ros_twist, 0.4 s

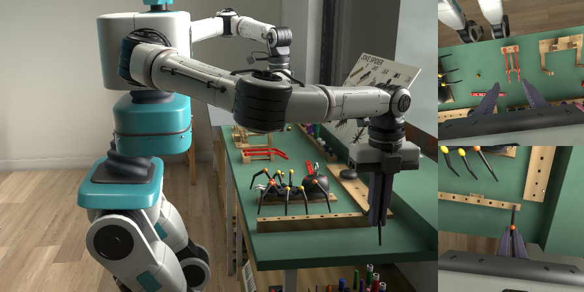R 531 -330 52, 0 1 -100, 100 2 0, 6. L 410 192 136, 0 0 -100, -2 100 0, 64. Base. Camera 161 -1146 497, 4 95 -31, 100 -5 -2

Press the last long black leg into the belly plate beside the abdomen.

right_twist: {linear: {x: -0.010, y: 0.030, z: 0.156}, angular: {x: 0.00, y: 0.00, z: 0.25}}
right_gripper: {position: 0.000}
left_twist: {linear: {x: 0.000, y: 0.000, z: 0.000}, angular: {x: 0.00, y: 0.00, z: 0.00}}
left_gripper: {position: 0.064}
cmd_vel: {linear: {x: 0.000, y: 0.000}, angular: {z: 0.000}}
